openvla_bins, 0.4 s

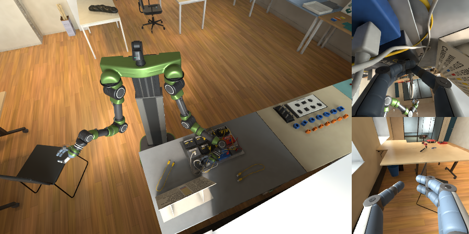R -814 285 1262, -90 42 13, -30 -81 51, 25, tips 0 -21 146, 12 20 147, -12 20 147. L 220 396 1525, -70 54 47, -4 63 -77, 0, tips 0 9 143, 12 2 141, -12 -15 146. Base. Camera 1520, -1 -60 -80

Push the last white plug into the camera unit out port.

128 128 128 128 128 128 50 128 128 128 128 128 128 128 128 128 127 133 134 128 129 130 0 128 128 128 128 128 128 128 128 128 128 128 128
